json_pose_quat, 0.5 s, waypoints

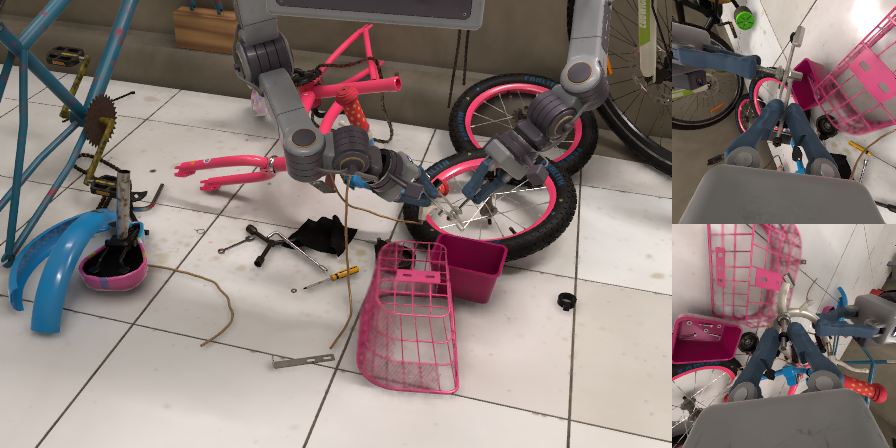R 41 -172 294, -28 60 -75, -52 56 64, 9. L 23 -93 290, 41 -68 -61, -22 57 -79, 3. Base. Camera -1080 -138 952, 82 15 -55, 19 -98 2
{"right": {"position": [0.041, -0.172, 0.294], "rotation": [0.036, 0.307, -0.884, -0.352], "gripper": 0.009}, "left": {"position": [0.023, -0.093, 0.290], "rotation": [0.140, -0.194, 0.876, -0.419], "gripper": 0.003}, "base": [0.000, 0.000, 0.000]}

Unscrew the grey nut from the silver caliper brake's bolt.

{"right": {"position": [0.041, -0.172, 0.295], "rotation": [-0.168, 0.753, -0.556, -0.309], "gripper": 0.005}, "left": {"position": [0.023, -0.093, 0.291], "rotation": [0.141, -0.194, 0.875, -0.420], "gripper": 0.000}}
